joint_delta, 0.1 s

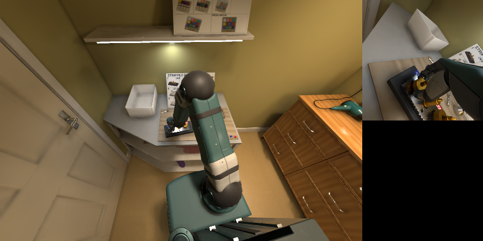R joints -12 38 125 -20 -7, 543 114 69, 3 -7 -100, 95 31 1, 28, tips 15 25 124, 24 68 125, 6 69 125. Torso joints 655. Base. Head -12 52. Camera 14 157 821, 61 -13 -78, -21 -98 0

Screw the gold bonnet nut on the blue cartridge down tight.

R519508519458758485t502512498i499495499m500493498
